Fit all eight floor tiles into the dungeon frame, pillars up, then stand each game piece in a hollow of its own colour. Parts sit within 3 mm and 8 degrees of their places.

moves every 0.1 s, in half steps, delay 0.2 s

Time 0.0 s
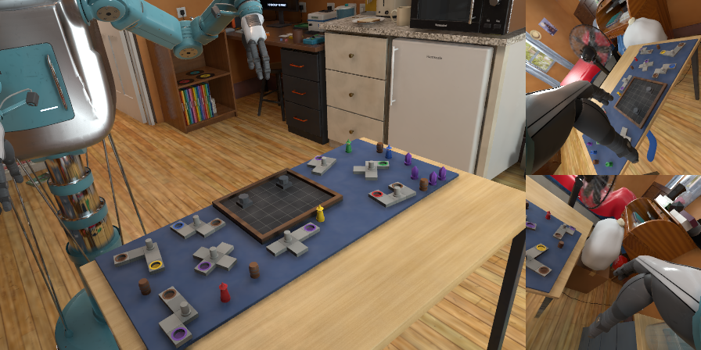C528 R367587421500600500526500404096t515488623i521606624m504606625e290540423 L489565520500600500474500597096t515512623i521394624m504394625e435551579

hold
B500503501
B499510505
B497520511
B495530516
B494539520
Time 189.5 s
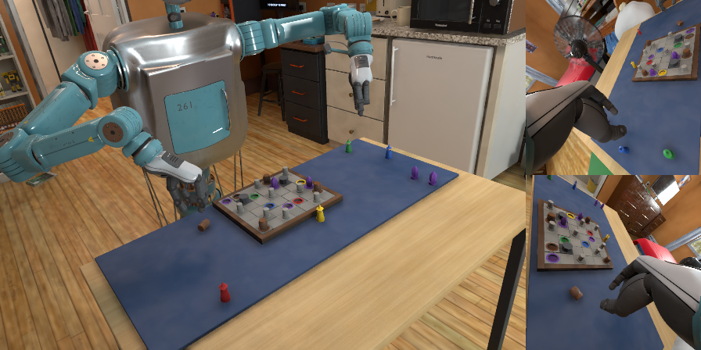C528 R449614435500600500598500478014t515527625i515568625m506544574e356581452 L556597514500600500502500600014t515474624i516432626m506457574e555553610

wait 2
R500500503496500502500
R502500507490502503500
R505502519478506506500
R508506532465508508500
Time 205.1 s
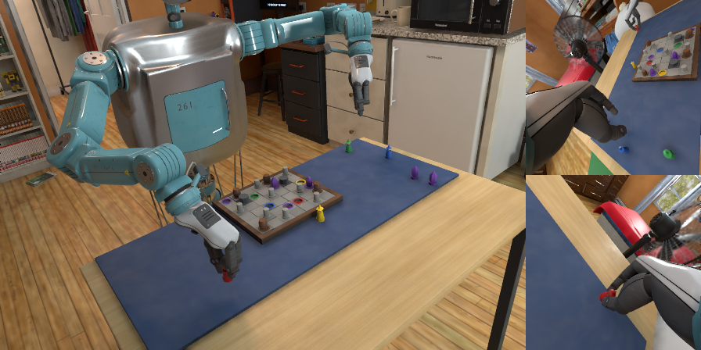C528 R471621394500600500577500437003t515533624i516558626m506544569e392583447 L556597514500600500502500600014t515474624i516432626m506457574e555553610

R562486612
R562494612
R562498612e544510512
R564500613e552508515
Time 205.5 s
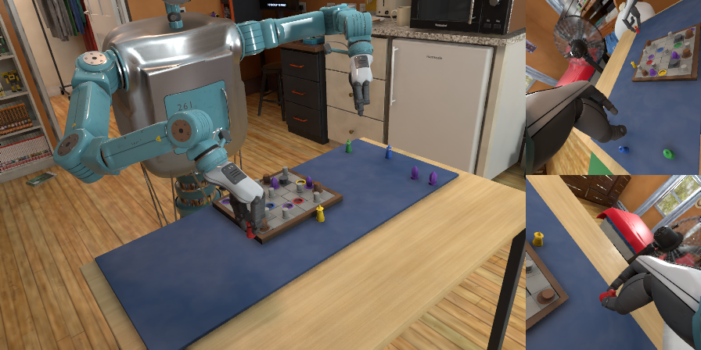C528 R483615416500600500577500437003t515532624i516557626m507544567e395584447 L556597514500600500502500600014t515474624i516432626m506457574e555553610

R564500613e558510520
R562504612e564512525
R559512607
R555524599
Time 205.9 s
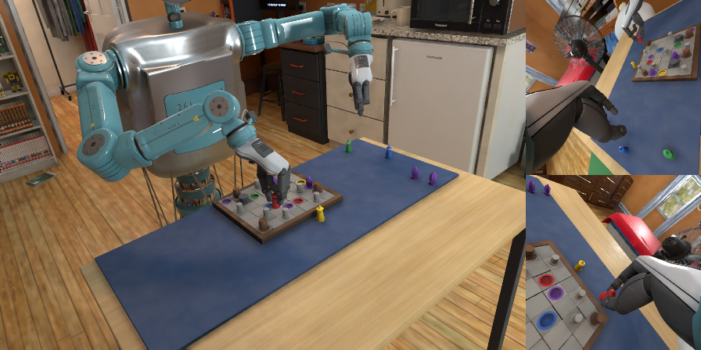C528 R496615440500600500577500437003t515532624i516557626m507544567e405586451 L556597514500600500502500600014t515474624i516432626m506457574e555553610

R542536579
R526544551
R515538527
R505524509
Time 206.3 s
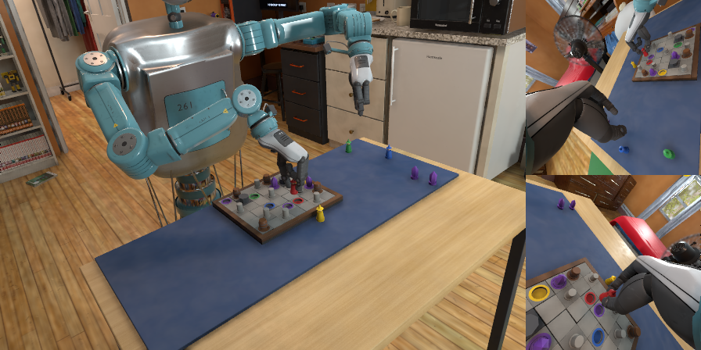C528 R507620459500600500577500437003t515532624i516557626m507544566e418590458 L556597514500600500502500600014t515474624i516432626m506457574e555553610

R502512501
hold
hold
hold
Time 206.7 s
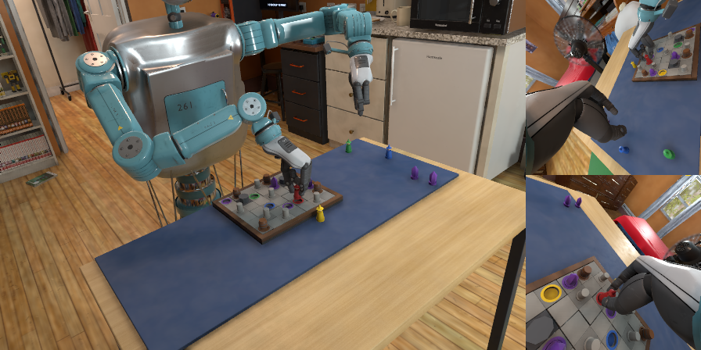C528 R508625461500600500577500437003t515532624i516557626m507544566e419593460 L556597514500600500502500600014t515474624i516432626m506457574e555553610

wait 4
R500502500
R501504498
R501508496
R501510498
R500512500
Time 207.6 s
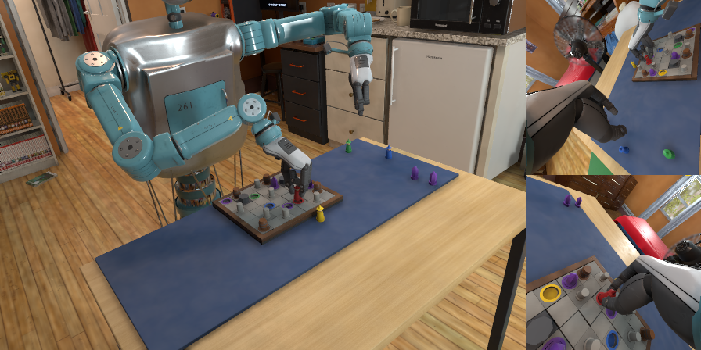C528 R508626460500600500577500437003t515532624i516557626m507544566e419593460 L556597514500600500502500600014t515474624i516432626m506457574e555553610

R500510500
R500510500
hold
R500504500500500497500t502507499m500500499
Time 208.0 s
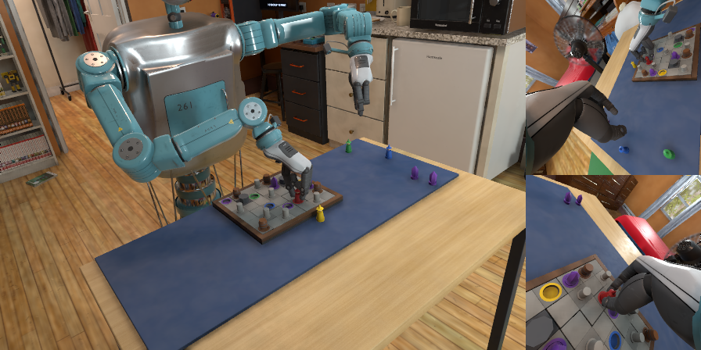C528 R508628460500600500578500437003t515532624i516557626m507544566e419594461 L556597514500600500502500600014t515474624i516432626m506457574e555553610

hold
R500500500500500500500
hold
R500502500
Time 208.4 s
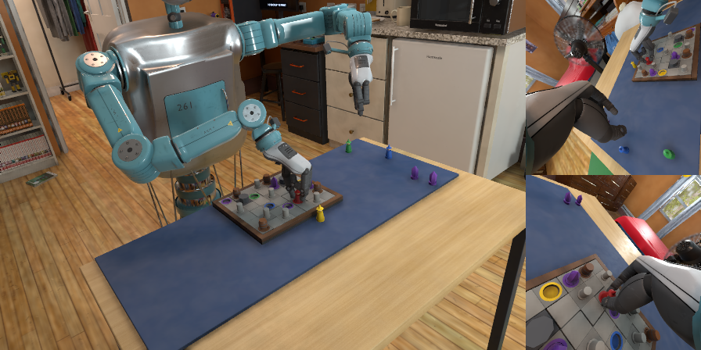C528 R508628460501600500578499437003t515532625i516557626m507544566e418595461 L556597514500600500502500600014t515474624i516432626m506457574e555553610

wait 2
Rt501505499i501496499 L504502495500498500500
Rt500501500i500499500 L510506490500496500500
Rt500499500i500501500 L524516473500488500500
Rt500498500i500501500 L540528455500480500500
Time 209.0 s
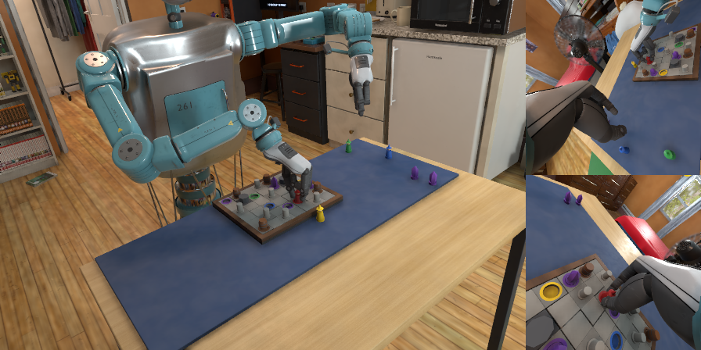C528 R508628460501600500578499437004t515532625i516557626m507544566e418595461 L556597513500600500501500600014t515474624i516432626m506457574e555553609

Rt500498500i500502500 L556538438500470500500
R500500500t500497500i499503500 L569546425500464500500i499501499
R500494500t500494499i499508499m500500502 L574548418500462500500e510504409
R498484499t500496499m500499505 L574550418498462499500i500501500e505506410
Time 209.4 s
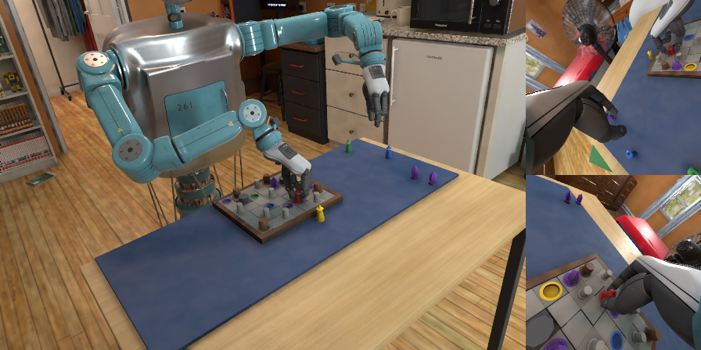C528 R508629460501600500578499437007t515530625i516559626m507544566e418595461 L566604503500600500484500599014t515474624i515432626m506457574e558553601

R491464495t500499499 L568546426498466499500e499510413
R479448488500496500500i500502500m500500505 L556544438500470497500
R453440476500492500500t500502500m500500502e460472464 L539540457500478497500
R427442463500490500500m500500502 L523534474497488498500
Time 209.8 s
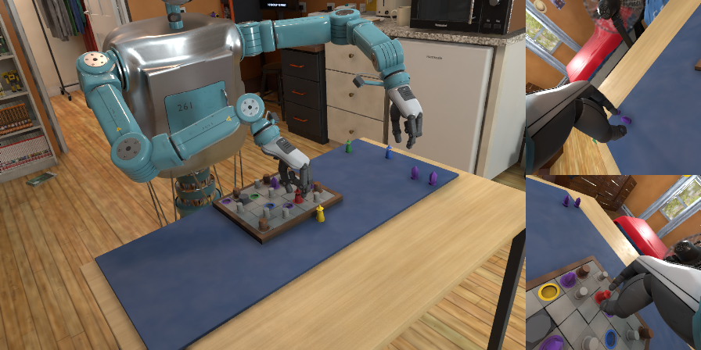C528 R507624460501600500578499437014t515526624i515566625m507543570e418593460 L580614486499600500460499592014t515474624i515433626m506457574e559555582

R406452454502488501500m500500502 L511524489498494499500
R395464449502484501500 L505514497
R389472447502484501500
R389474447499484502500
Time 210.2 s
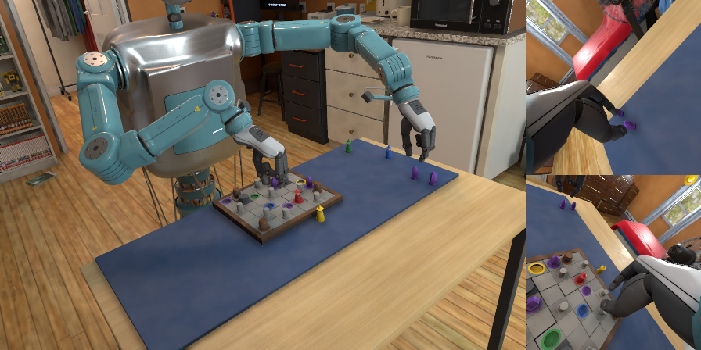C528 R491612452501600500583499444012t515528624i515567626m507543573e405589452 L585620482499600500452500588014t515474624i515433626m506457574e558558573

R389474447500484503500
R389474447502484501500e381466496
R389472447502484501500
R389472447502484501500
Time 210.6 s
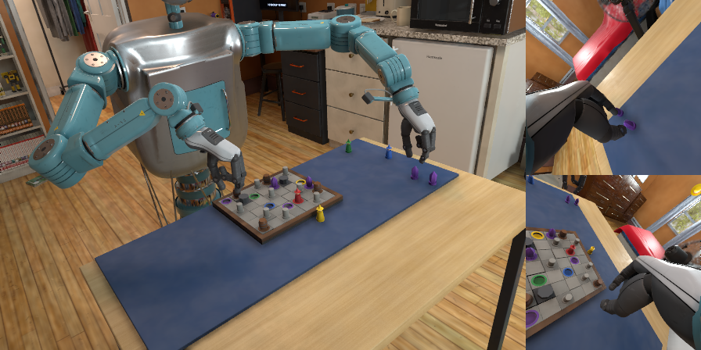C528 R467607440500600500589500454012t515528624i515567626m507543574e381585447 L585621482500600500452500588014t515474624i515433626m506457574e558558573

R391474448500484500500
R395474449500486500500
R409476454502488501500
R427482463502490501500
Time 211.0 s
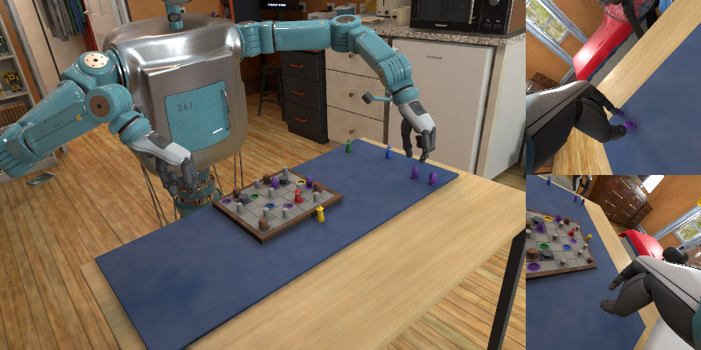C528 R444601429501600500594499465012t515528624i515567626m507543574e357577450 L585621482500600500452500588014t515474624i515433626m506457574e558558573

R454490477499494502500
R476494489499496502500
hold
hold
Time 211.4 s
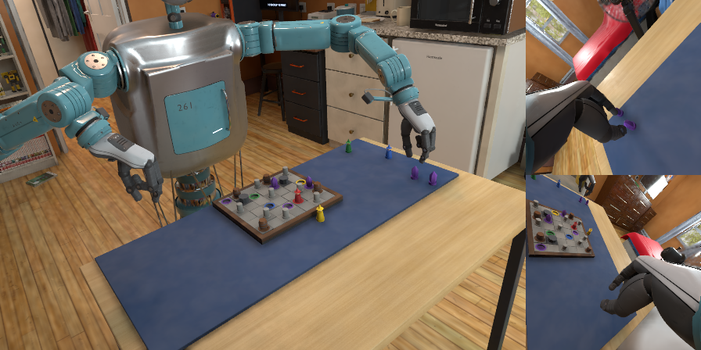C528 R431597423500600500596500471012t515528624i515567626m507543574e345572455 L585621482500600500452500588014t515474624i515433626m506457574e558558573

hold
L498502499
L498504499
L501512498
L501520498
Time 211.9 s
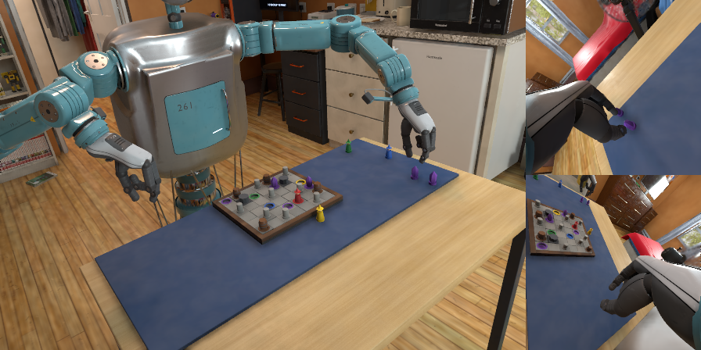C528 R430597422500600500596500471012t515528624i515567626m507543574e344571455 L585621482500600500452500588014t515474624i515433626m506457574e558558573

L501528498
L500532500
L500528500
L500524500
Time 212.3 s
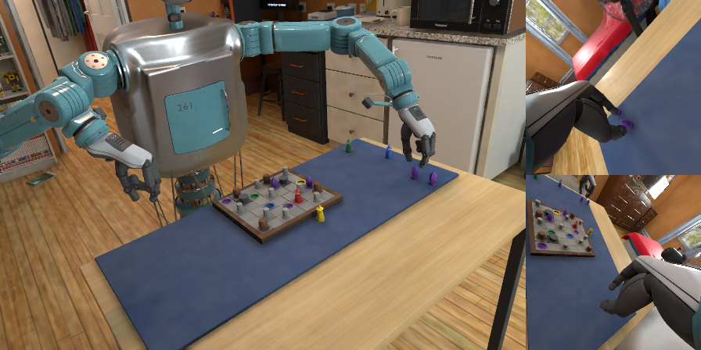C528 R430597422500600500596500471012t515528624i515567626m507543574e344571455 L585625481500600500452500588014t515474624i515433626m506457574e558560572

L500516500
hold
L500502500
hold
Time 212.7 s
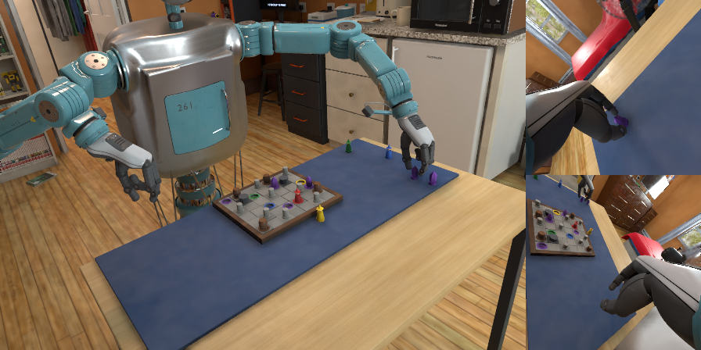C528 R430597422500600500596500471012t515528624i515567626m507543574e344571455 L585630481500600500452500588014t515474624i515433626m506457574e557563571

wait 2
Lt500495500i500506500
hold
Li500506500
Lt500496500i500506500
Lt500496500i501506500
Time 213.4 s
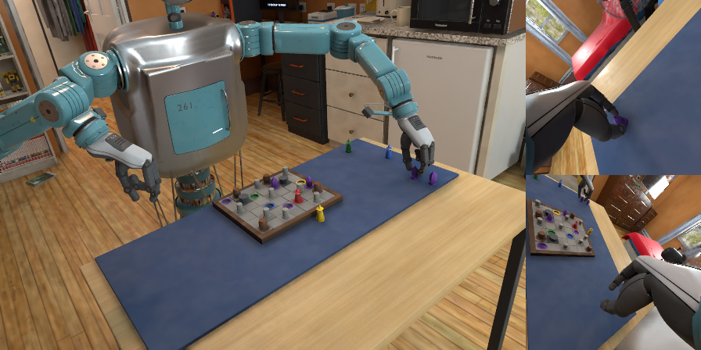C528 R430597422500600500596500471012t515528624i515567626m507543574e344571455 L585630481500600500452500588008t515471624i515437626m506457574e557563571

Lt500496500i501507500
Lt501498499i501504498
Lt501495498i501507497m500500497
L500498500t501494498
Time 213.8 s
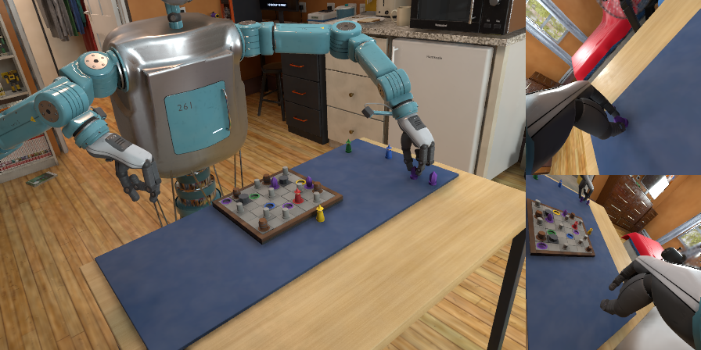C528 R430597422500600500596500471012t515528624i515567626m507543574e344571455 L585630481500600500452500588004t515468625i516442627m506457574e557563571

L500492500t500491498i501507498m500500497
L493476499m500500497
L481456498500502500500
L458442495500504500500i501508498m500500497e503468512
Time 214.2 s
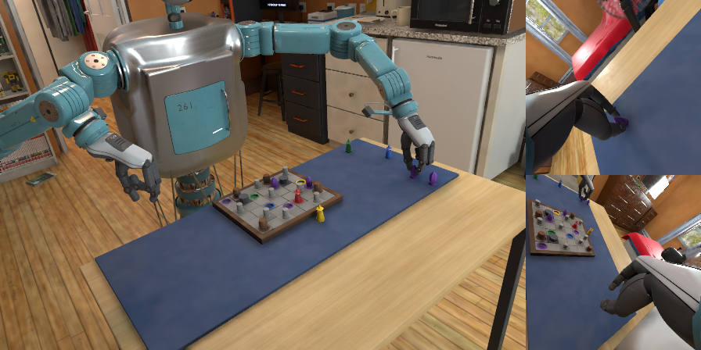C528 R430597422500600500596500471012t515528624i515567626m507543574e344571455 L585629481500600500452500588004t515468624i516443626m506456571e557562571

L428440492500508500500e503464510
L402450489501510498500m500500497
L383470487500510500500
L376486487500512500500
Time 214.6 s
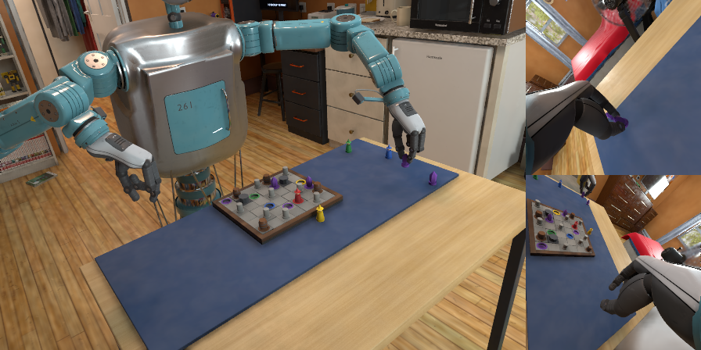C528 R430597422500600500596500471012t515528624i515567626m507543574e344571455 L576618480500600499455501589003t515468624i516442626m506456568e558557574

L373494487502512501500e494492472
L371498486502512501500e491492463
L373500484500512500500e489496456
L374502485500512500500e485500448
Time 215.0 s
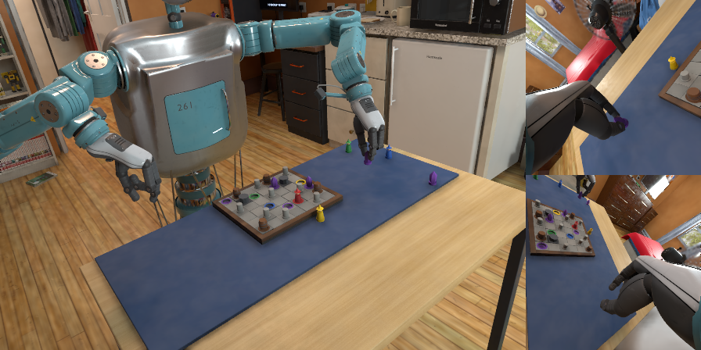C528 R430597422500600500596500471012t515528624i515567626m507543574e344571455 L551614478501600500462500593003t515468624i516442626m506456566e557554571

L373502487500512503500e480500441
L373502487500512503500e475500435
L373500487500512500500e467502426
L374500485500512500500e459502422
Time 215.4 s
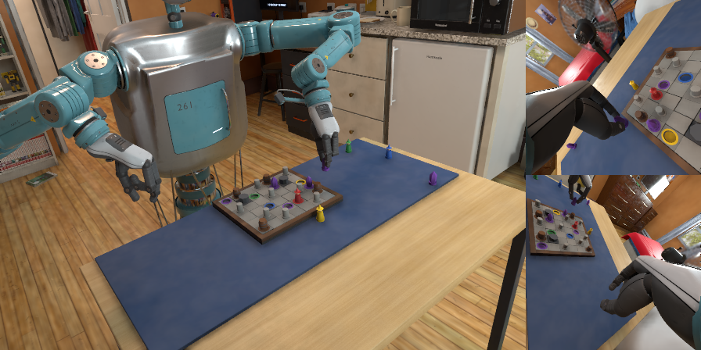C528 R430597422500600500596500471012t515528624i515567626m507543574e344571455 L524614475500600500470500595003t515468624i516442626m506456566e554554560

L374500485502512501500e452502422
L373502487502512501500e443504420
L373504487500514500500t501493498m500499499e438506421
L379510486499512502500e433512427
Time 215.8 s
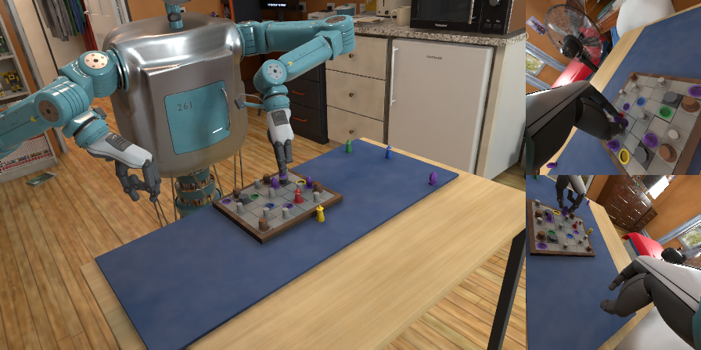C528 R430597422500600500596500471012t515528624i515567626m507543574e344571455 L497614472500600500479500598003t515468624i516442626m506456566e546554544

L390522488499510502500e431518436
L413534491500508500500
L445542495500506500500
L472538496
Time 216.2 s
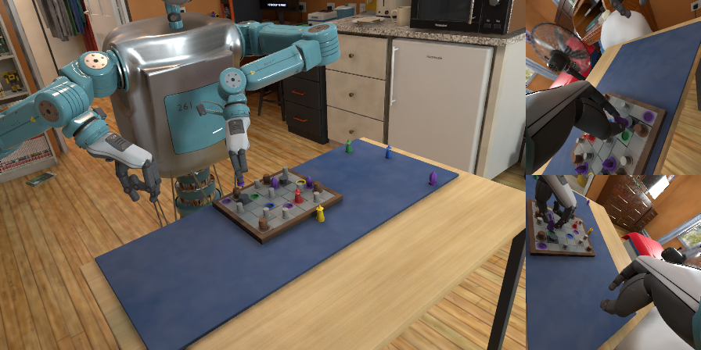C528 R430597422500600500596500471012t515528624i515567626m507543574e344571455 L471617469500600500487500599004t515468624i516443626m506455565e532556528

R500500500 L490526500
hold
L500504500
hold
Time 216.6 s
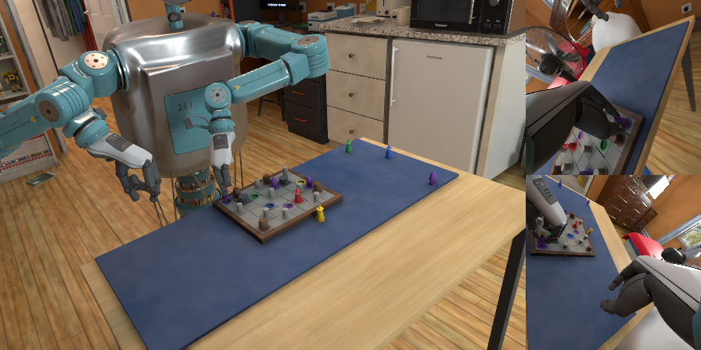C528 R430597422500600500596500471012t515528624i515567626m507543574e344571455 L463624468500600500489500599004t515468624i516443626m506455565e526562524

hold
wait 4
L501500498
L502502497t502493499
L502506497
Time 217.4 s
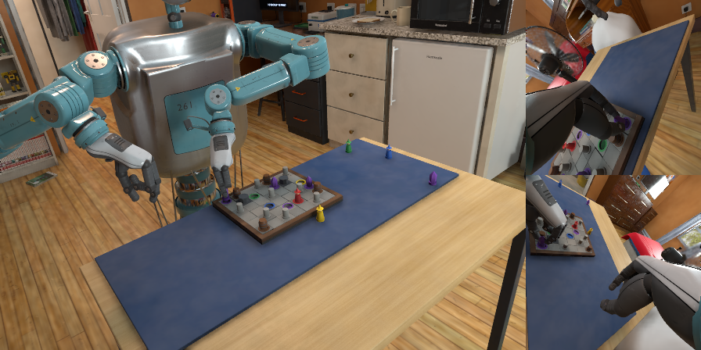C528 R430597422500600500596500471012t515528624i515567626m507543574e344571455 L463625468500600500490500599004t515468624i516443626m506455565e526562524

L501510498
L500512500
L498510499
L498508499
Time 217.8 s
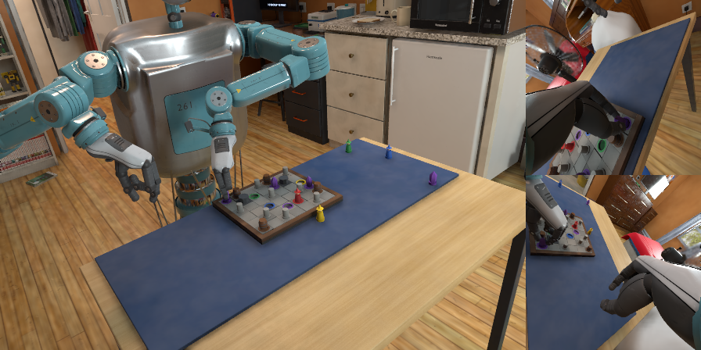C528 R430597422500600500596500471012t515528624i515567626m507543574e344571455 L463626468500600500489500599004t516468625i516443626m506455565e526563524

L500506500
hold
hold
hold
hold
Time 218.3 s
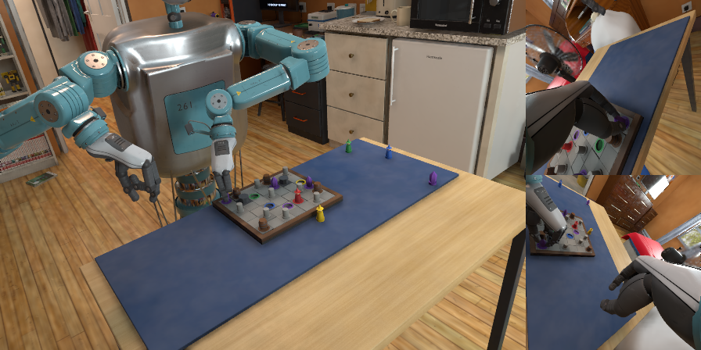C528 R430597422500600500596500471012t515528624i515567626m507543574e344571455 L463627467500600500490500599004t516468625i516443626m506455565e526564524

Lt500495499i501505499
Lt500499500i500501500
Lt500501500i500499500
Lt500502500i500499500
Lt500502500i500498500
Lt500502500i499497500
Lt500506499i499492499m500500502
Lt500504499
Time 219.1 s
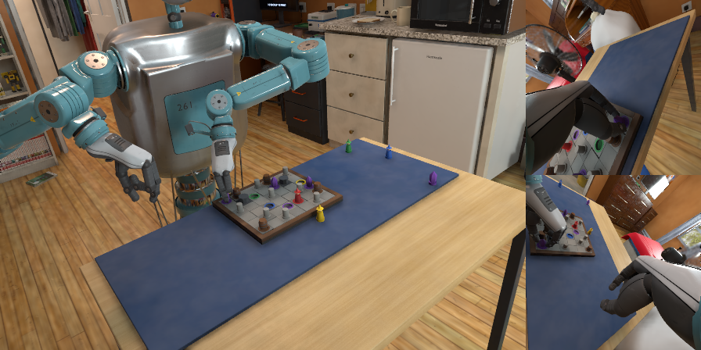C528 R430597422500600500596500471012t515528624i515567626m507543574e344571455 L463628468500600500490500599007t516470625i516441626m506455565e526564524

Lt500501499i500495499m500502505
hold
L500498500m500499504
L500494500m500500502
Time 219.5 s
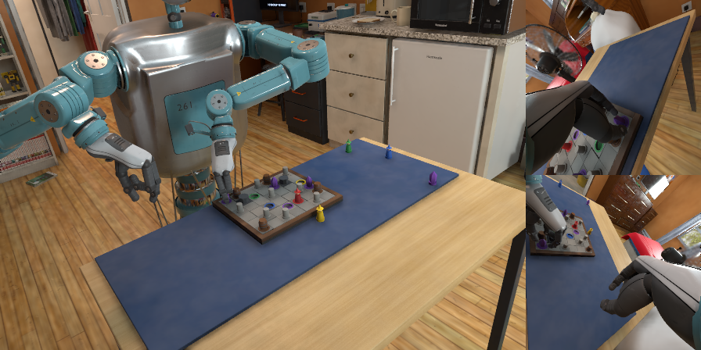C528 R430597422500600500596500471012t515528624i515567626m507543574e344571455 L463628468500600500489500599014t516474624i515434625m506456569e526564524

L503482500m500500502
L513466500498498499500i500501500m500500502
L530454501498496499500m500500502e523466513
L559456503500492500500e539464528
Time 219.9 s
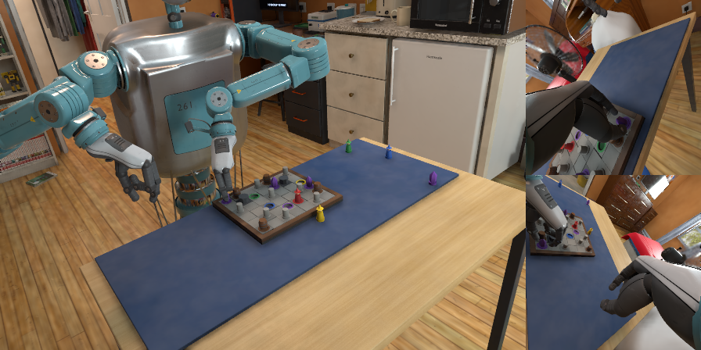C528 R430597422500600500596500471012t515528624i515567626m507543574e344571455 L464625467500600500489500599013t516473624i515433625m506457572e526563524

L584466503500488500500t499499500e552472543
L606482504500484500500e559484554
L618494506502482501500e560492562
L623500505502482501500e558496566
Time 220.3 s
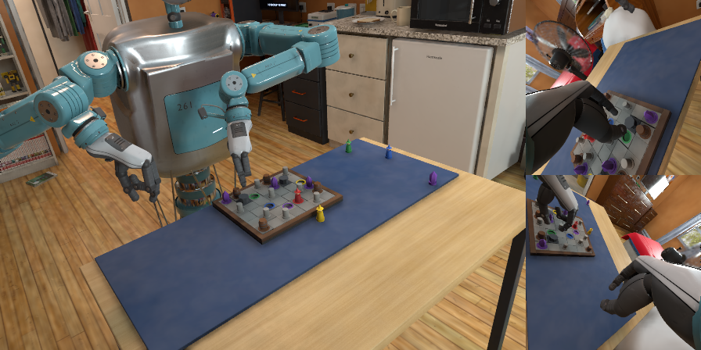C528 R430597422500600500596500471012t515528624i515567626m507543574e344571455 L478617468500600499482501598012t515473624i515434625m506457574e534557530

L624498503500482500500e551496565
L623500505501482498500e542498560
L623500505501482498500e536496561
L623500505500482500500e531498557
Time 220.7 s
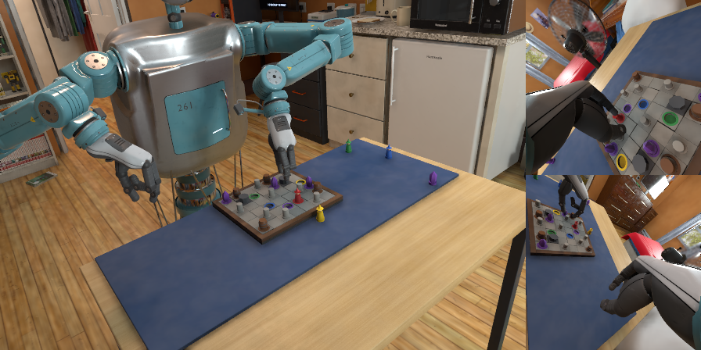C528 R430597422500600500596500471012t515528624i515567626m507543574e344571455 L504617469500600499469500595012t515472624i515434625m506457574e546556544

L623500505500482500500e527498554
L624500503500482500500e520500546
L623498505498482499500e516500541
L623500505500482497500e513502533
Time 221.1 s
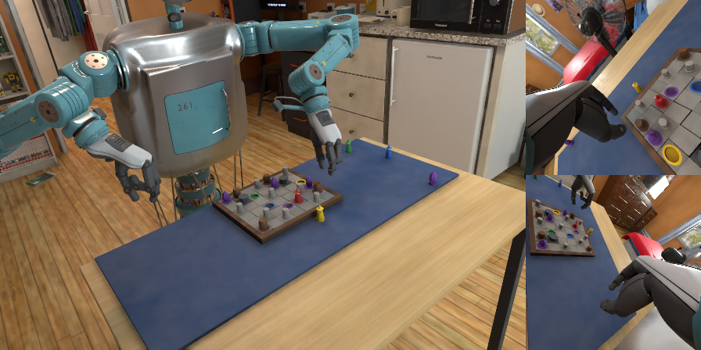C528 R430597422500600500596500471012t515528624i515567626m507543574e344571455 L530617470500600500457500590012t515472624i515434625m506457574e553555556

L623502505501482498500e509502525
L623500505500482500500e505502517
L622500504498482499500e503504510
L623498505498482499500e500506500
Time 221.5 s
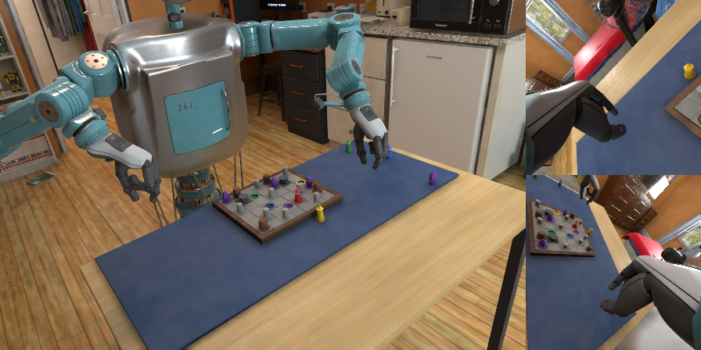C528 R430597422500600500596500471012t515528624i515567626m507543574e344571455 L557617471500600500446500584012t515472624i515434625m506457574e555555563

L619500504500482500500e497508490
L607502503500484500500e494508482
L587508502500488497500
L559514503500492497500
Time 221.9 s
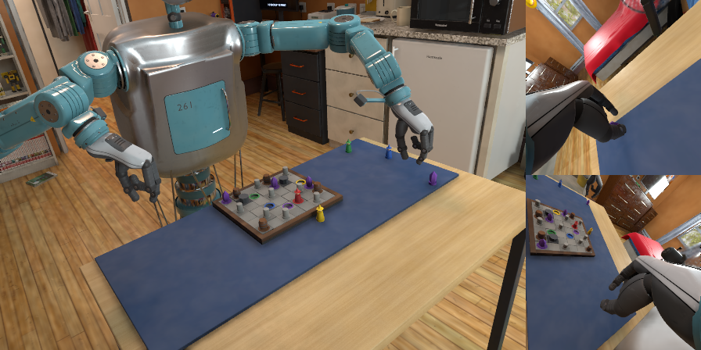C528 R430597422500600500596500471012t515528624i515567626m507543574e344571455 L582617472499600500435500576012t515472624i515434625m506457574e555556563

L532520502
L513516500498498499500
L504510498
L500504500
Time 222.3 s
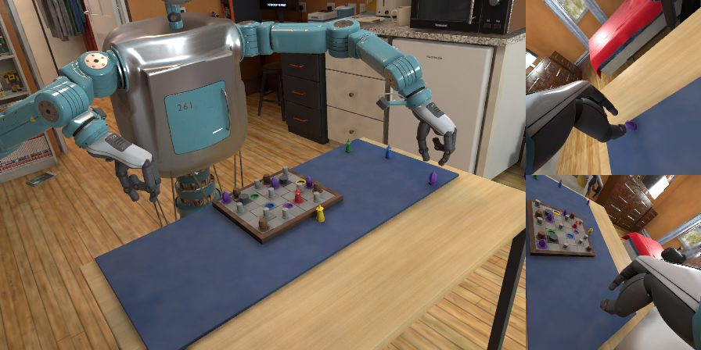C528 R430597422500600500596500471012t515528624i515567626m507543574e344571455 L593620473500600500432500573012t515472624i515434625m506457574e554559559

hold
hold
L500500500
hold
hold
